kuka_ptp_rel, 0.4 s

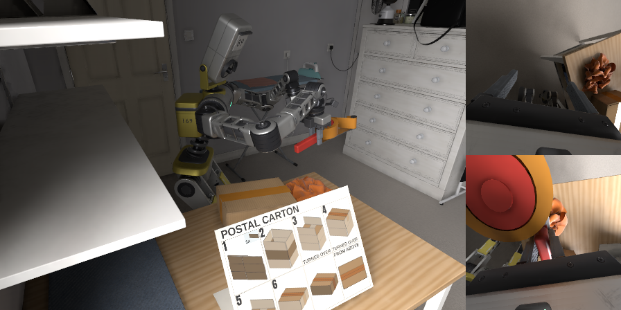R joints 94 45 -74 99 93 -98 15, 473 -177 1016, 14 12 -98, 65 -76 0, 22. L joints 60 38 -35 116 72 -115 59, 437 173 987, 24 -17 -96, 0 -98 18, 100. Torso joints 355. Base. Camera 270 -1298 1495, -11 89 -44, 99 11 -2

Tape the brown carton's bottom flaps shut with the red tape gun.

R: GRIP(0.2)
SET_base({forward 0.0, left 0.0, turn_left -13.75})
